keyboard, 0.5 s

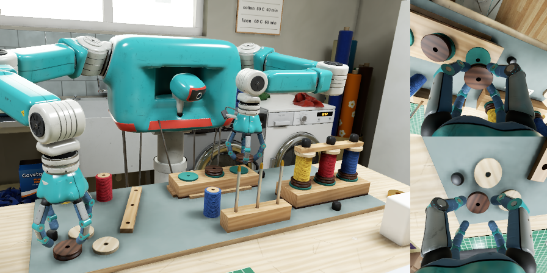R -242 359 546, 0 100 1, 86 0 -51, 59, tips 0 -36 123, 37 0 123, 0 36 123, -36 0 123. L 129 319 900, 0 100 0, 2 0 100, 44, tips 0 28 123, 28 0 123, 0 -29 123, -29 0 123. Base. Camera 422, 1 28 96, 100 -5 0

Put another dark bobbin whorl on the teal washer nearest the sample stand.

L> a11 f30 w9 x15
